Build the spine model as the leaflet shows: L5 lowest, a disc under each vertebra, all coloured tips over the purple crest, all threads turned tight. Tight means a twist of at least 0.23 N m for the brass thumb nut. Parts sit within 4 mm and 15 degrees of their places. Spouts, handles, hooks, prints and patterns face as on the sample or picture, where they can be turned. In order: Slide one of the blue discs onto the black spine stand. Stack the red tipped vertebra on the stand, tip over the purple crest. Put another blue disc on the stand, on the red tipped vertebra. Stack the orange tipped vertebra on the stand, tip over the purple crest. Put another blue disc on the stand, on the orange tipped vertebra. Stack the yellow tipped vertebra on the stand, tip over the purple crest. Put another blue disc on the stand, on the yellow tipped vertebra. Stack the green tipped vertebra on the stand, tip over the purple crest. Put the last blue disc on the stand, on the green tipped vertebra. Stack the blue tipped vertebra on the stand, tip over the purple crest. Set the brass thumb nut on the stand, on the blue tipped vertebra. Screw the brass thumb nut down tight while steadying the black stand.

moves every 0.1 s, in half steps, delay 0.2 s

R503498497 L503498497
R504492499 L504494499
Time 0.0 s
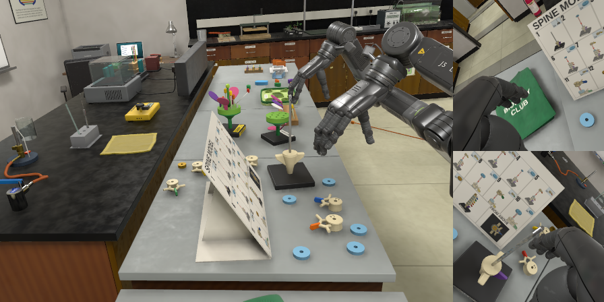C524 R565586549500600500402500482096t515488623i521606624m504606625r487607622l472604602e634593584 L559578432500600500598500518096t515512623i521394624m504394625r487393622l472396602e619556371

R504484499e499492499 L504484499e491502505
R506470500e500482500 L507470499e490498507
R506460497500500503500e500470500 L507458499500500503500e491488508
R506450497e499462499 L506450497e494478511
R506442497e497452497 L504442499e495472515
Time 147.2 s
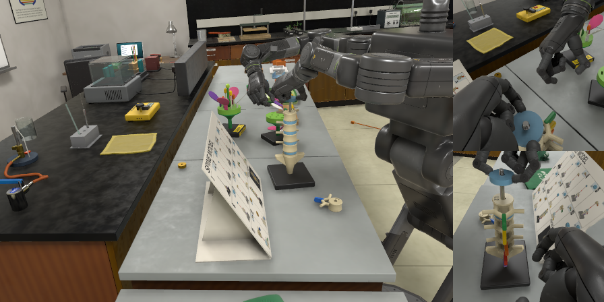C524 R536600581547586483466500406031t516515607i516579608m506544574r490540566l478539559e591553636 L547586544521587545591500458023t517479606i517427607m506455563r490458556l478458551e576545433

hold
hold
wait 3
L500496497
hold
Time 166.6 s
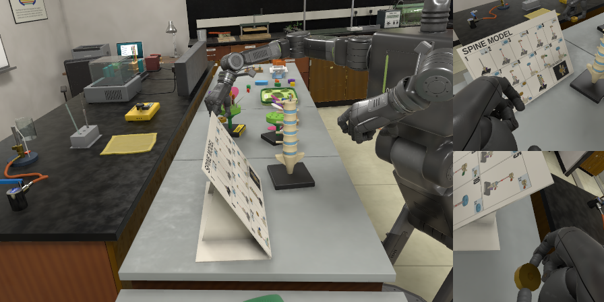C524 R495605567500600501453500412017t517524607i517568608m507545563r490542556l478542550e570553628 L574577441517586547594500466031t516485607i516422608m506456574r490460566l479461559e656550372

R588442445499444499500
R588442445500446497500
R588442445500448497500
R588442442499450499500
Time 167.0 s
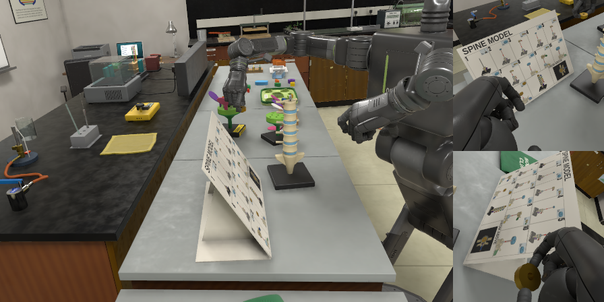C524 R513593556500600500490500400017t517524607i517568608m507545563r490542556l478542550e571553629 L574577440517586547594500466031t516485607i516422608m506456574r490460566l479461559e656550372

R588442442499454499500
R583444445499460499500
R577448450500466497500
R558460462500476497500
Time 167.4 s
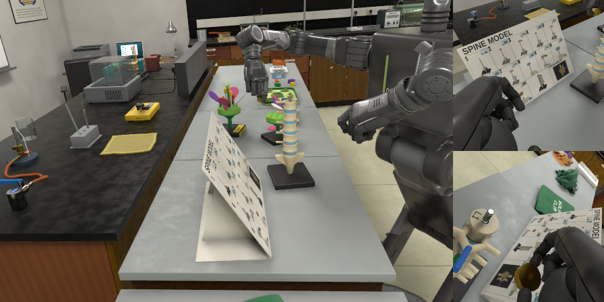C524 R528584547499600500519500402017t517524607i517568608m507545563r490542556l478542550e568552627 L574577440517586547594500466031t516485607i516422608m506456574r490460566l479461559e656550372

R539474474499484499500
R520486487500492500500
hold
hold
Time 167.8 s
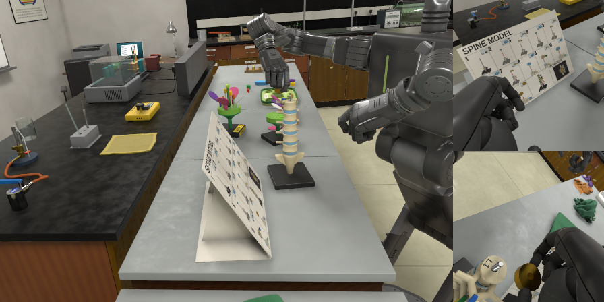C524 R539577540500600500534500406017t517524607i517568608m507545563r490542556l478542550e564551625 L574578440517586547594500466031t516485607i516422608m506456574r490460566l479461559e656550372

R500500500499500499500
hold
hold
R514500503
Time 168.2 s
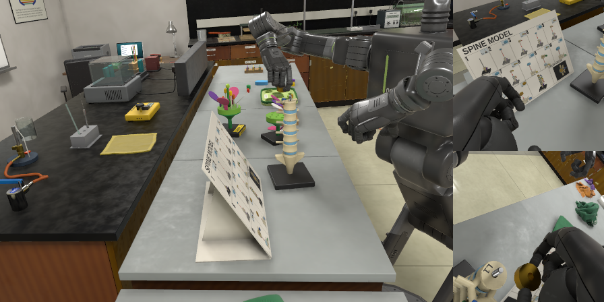C524 R539577540500600500535500406017t517524607i517568608m507545563r490542556l478542550e564551625 L574577440517586547594500466031t516485607i516422608m506456574r490460566l479461559e656550372

R528502507
R536504510
R534506510
R520508506
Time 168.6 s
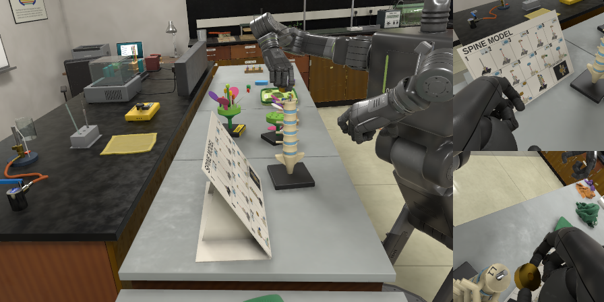C524 R543577541500600500534500406017t517524607i517568608m507545563r490542556l478542550e567551627 L574578440517586547594500466031t516485607i516422608m506456574r490460566l479461559e656550372

R507510502
R500512500
R499514499
R500512500
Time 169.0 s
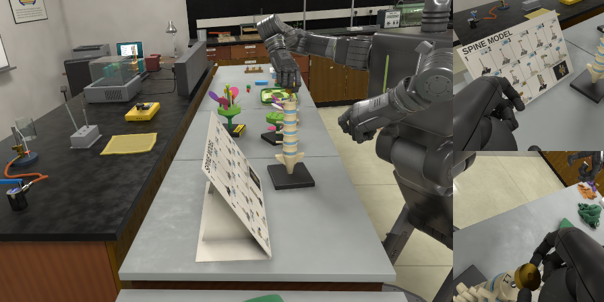C524 R546579542500600500534500406017t517524607i517568608m507545563r490542556l478542550e570552628 L574577440517586547594500466031t516485607i516422608m506456574r490460566l479461559e656550372

R501510499
hold
Rt500507497i502491496r500501500
hold
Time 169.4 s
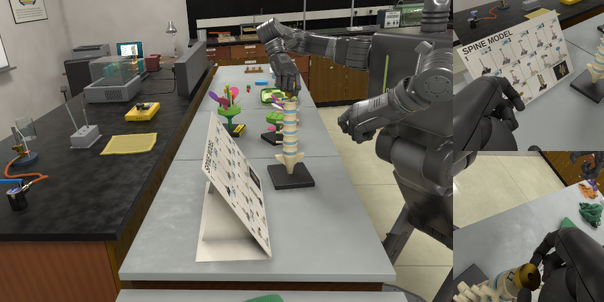C524 R546582542500600500534500406017t517524607i517568608m507545563r490542556l478542550e571552629 L574577440517586547594500466031t516485607i516422608m506456574r490460566l479461559e656550372

hold
hold
hold
R499500499
